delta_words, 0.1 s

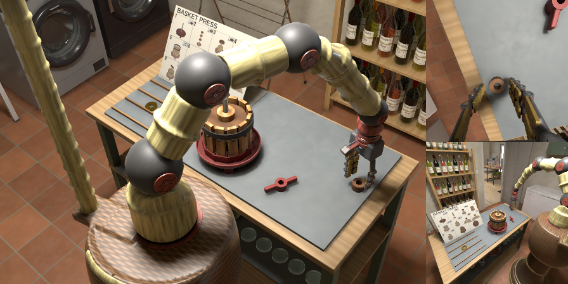R 372 1249 1060, 0 100 0, -56 0 83, 60. Base. Camera 1315, -5 71 71, 100 7 0

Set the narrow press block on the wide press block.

R right 1 down 12 away 1 B500500500
